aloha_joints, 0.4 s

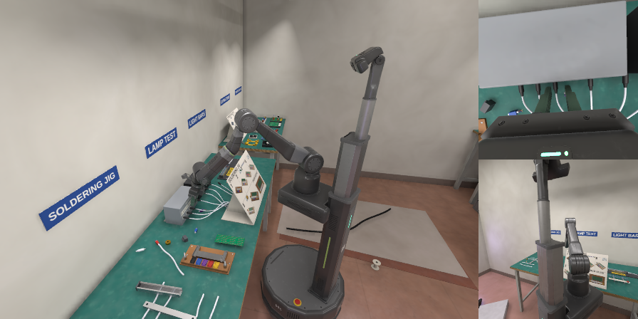R joints -55 62 72 -12 33 36, 502 481 862, 23 13 -96, 49 -87 0, 26. Torso joints 528. Base. Camera -454 1100 1666, 62 -65 -43, -73 -69 -1
[-0.964, 1.084, 1.252, -0.214, 0.567, 0.622, 0.24, 0.528, 0.000, 0.000, 0.000]

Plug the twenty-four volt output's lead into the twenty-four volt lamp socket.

[-0.855, 1.035, 1.367, -0.255, 0.510, 0.684, 0.24, 0.528, 0.000, 0.000, 0.000]
